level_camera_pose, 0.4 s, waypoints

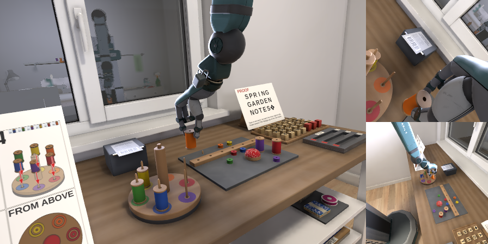R 5 176 549, 0 100 0, -69 0 72, 13, tips 15 27 124, 16 67 125, 6 43 64. Base. Camera 323, -2 26 97, 100 9 0
R501544387500600500431500572013t500500500i500500500m500500500 B500500500

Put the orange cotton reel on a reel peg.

R484537384500600500424500565000t501512497i502489497m500501499
